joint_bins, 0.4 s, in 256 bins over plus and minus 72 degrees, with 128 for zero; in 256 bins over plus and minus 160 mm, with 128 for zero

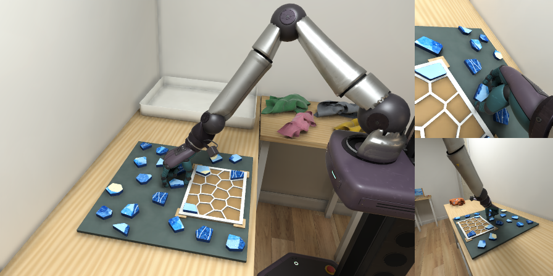R joints 30 60 33 99 30 -4 -76, 597 31 27, 1 1 -100, 89 45 1, 32, tips 15 14 125, 15 79 125, 7 44 74, -10 40 66, -21 39 60. Torso joints 722. Base. Camera 401 736 659, 12 -84 -53, -98 -18 5

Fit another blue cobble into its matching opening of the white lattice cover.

128 126 128 129 128 129 129 89 128 128 128 128 128 128 128 128 128 128 128 128 128 128 128 128 128 128 128
